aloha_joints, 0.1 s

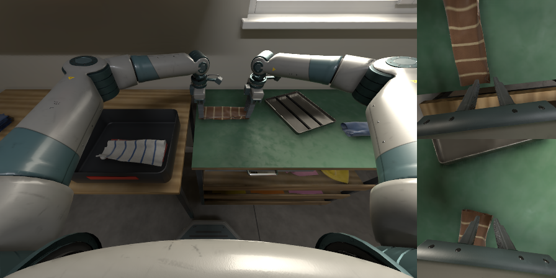R joints 94 33 -102 84 -88 78 -39, 702 -208 50, 5 0 -100, -100 0 -5, 41. L joints 91 15 -97 77 89 -81 -28, 700 37 52, 5 -1 -100, -100 0 -5, 42. Torso joints 635. Base. Head 0 52. Camera 132 -1 553, 61 0 -79, 0 -100 0
[1.581, 0.260, -1.693, 1.337, 1.558, -1.422, -0.492, 0.33, 1.633, 0.571, -1.783, 1.464, -1.540, 1.362, -0.681, 0.32, 0.635, 0.000, 0.000, 0.000, 0.001, 0.908]

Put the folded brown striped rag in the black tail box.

[1.564, 0.260, -1.698, 1.328, 1.545, -1.409, -0.498, 0.33, 1.620, 0.563, -1.790, 1.457, -1.552, 1.354, -0.678, 0.34, 0.635, 0.000, 0.000, 0.000, 0.004, 0.907]
